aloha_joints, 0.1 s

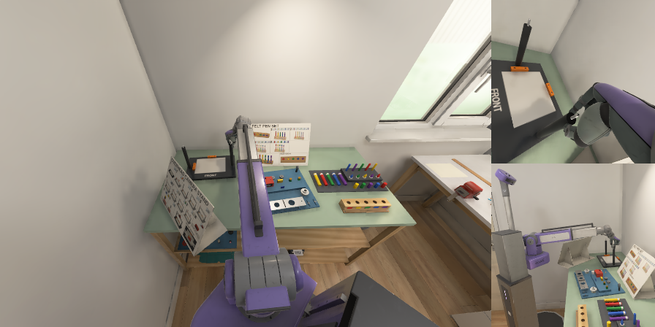R joints 44 93 194 22 -63 -39, 647 -471 1022, 0 0 -100, 99 -16 0, 3, tips 13 32 122, 17 64 122, 6 35 80, -8 31 74, -18 32 65. Torso joints 683. Base. Head -49 44. Camera 11 107 1668, 48 -54 -69, -75 -66 0
[0.768, 1.631, 0.194, 0.391, -1.106, -0.688, 0.03, 0.013, 0.032, 0.122, 0.017, 0.064, 0.122, 0.006, 0.035, 0.080, -0.008, 0.031, 0.074, -0.018, 0.032, 0.065, 0.683, 0.000, 0.000, 0.000, -0.847, 0.759]

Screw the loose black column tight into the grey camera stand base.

[0.767, 1.631, 0.194, 0.391, -1.106, -0.686, 0.00, 0.016, 0.030, 0.121, 0.015, 0.068, 0.122, 0.006, 0.035, 0.080, -0.008, 0.031, 0.074, -0.017, 0.032, 0.064, 0.683, 0.000, 0.000, 0.000, -0.847, 0.759]
